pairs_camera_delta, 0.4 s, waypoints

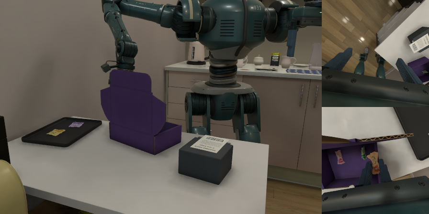R -147 -5 1014, -12 99 11, -83 -16 53, 18. L 425 -155 776, -1 97 26, -99 3 -14, 110. Base. Camera 377, 1 -97 -26

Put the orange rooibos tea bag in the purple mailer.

R: position x=+66 y=+42 z=-43 rotation rx=-2.8 ry=+4.4 rz=+2.3 grip=-1 | L: position x=+0 y=+0 z=+0 | base forward=+0 left=+0 turn_left=+0.0
